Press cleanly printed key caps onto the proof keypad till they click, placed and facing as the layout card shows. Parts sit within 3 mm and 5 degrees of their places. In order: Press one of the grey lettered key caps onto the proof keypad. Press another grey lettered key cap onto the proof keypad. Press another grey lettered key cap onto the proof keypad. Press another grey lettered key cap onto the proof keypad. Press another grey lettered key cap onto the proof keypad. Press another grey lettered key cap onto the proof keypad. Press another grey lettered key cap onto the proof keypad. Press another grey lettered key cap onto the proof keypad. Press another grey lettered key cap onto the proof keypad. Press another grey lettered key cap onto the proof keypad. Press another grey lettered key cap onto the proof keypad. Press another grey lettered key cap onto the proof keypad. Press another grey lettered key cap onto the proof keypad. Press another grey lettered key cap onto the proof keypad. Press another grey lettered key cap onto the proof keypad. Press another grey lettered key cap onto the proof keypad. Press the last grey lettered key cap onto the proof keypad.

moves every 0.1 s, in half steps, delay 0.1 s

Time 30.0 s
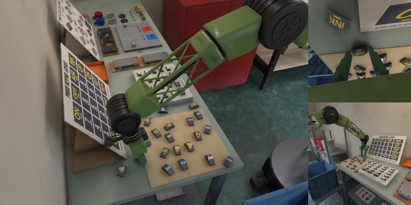C545 R491692368516599505458502591046e577570392

hold
hold
hold
hold
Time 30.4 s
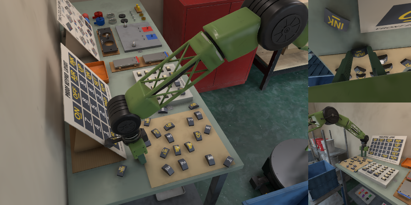C545 R491692368516599505458502591040e576571392

hold
R502498502500502500500
R504480516502512500500
R509456537504528502500
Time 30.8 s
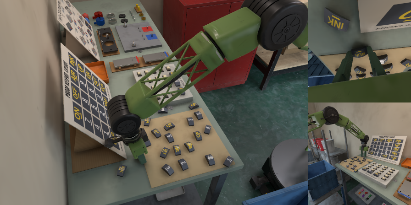C545 R491692368516599505459502591040e577571392

R516440568505552509500
R521436594507572515500
R525448613504584516500
R527466617503588514500
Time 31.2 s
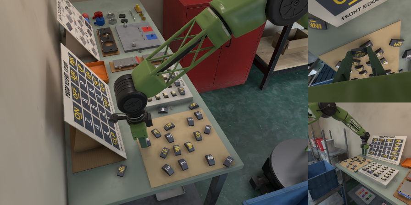C545 R494681382511599504495497600040e581555401

R527484619501590514500
R527494617501590514500
R527498617501590508500
R527500617500590502500
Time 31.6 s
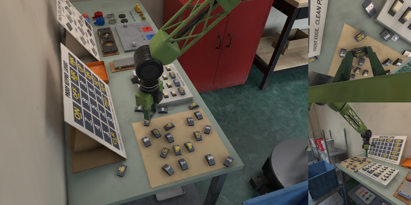C545 R500676407501600500559499581040e587539418

R527500619500590500500
R529498619500590500500
R529500617500590498500
R527502617500590498500
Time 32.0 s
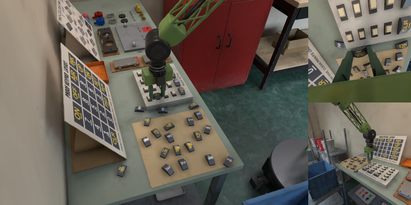C545 R506676433499600500597501525040e590533435

R527500617502590500500
R529498617502590500500
R529500617500590500500
R527506619500590500500
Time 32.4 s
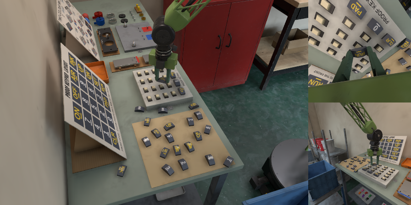C545 R513676459500600500590500457040e593530451

R527510615500588498500
R524512605500580498500
R519512578502560500500
R511508549502538500500
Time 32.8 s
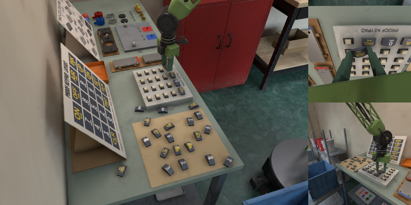C545 R519678484500600499546499411040e595530467

R504502522502518500500
R501500508
hold
R500500498500500500500
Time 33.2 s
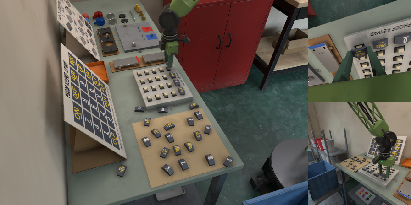C545 R520679491500600500529500404040e596531471

R500502500
R498510500
R498516500
R498520500
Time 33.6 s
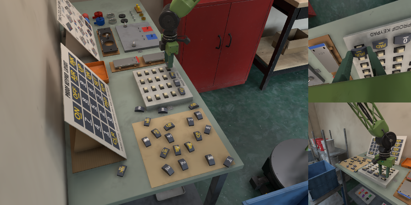C545 R520680491500600500529500404040e595531471

R500520498
R500520500
R500520500
R500516500
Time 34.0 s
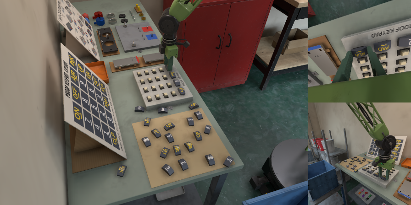C545 R520684491500600500529500404040e594534472

R500514500
R500506500
R500496500
R500494498
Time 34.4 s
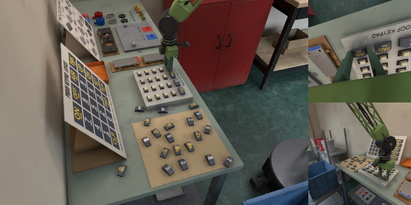C545 R520685491500600500529500404040e593534472

hold
hold
R500500500
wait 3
R500500500500500500510
R500500500500500500506
